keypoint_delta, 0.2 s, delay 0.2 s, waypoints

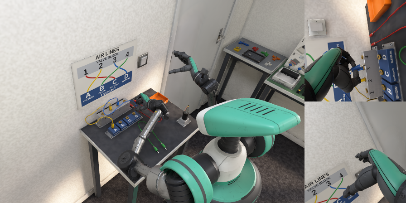R 179 624 978, -93 20 30, 19 -43 88, 96, tips 15 -12 123, 21 106 124, 4 106 125, -13 107 122, -28 104 102. L 3 941 965, -78 62 8, -4 8 -100, 1, tips 18 -35 105, 19 -57 107, 7 -45 62, -10 -43 55, -22 -42 51. Base. Camera 1076, 8 68 73, 99 -11 0

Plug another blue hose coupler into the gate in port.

R500500500 L505582531464435518467437509t502482489i504518488m500500500r500500500l501500500
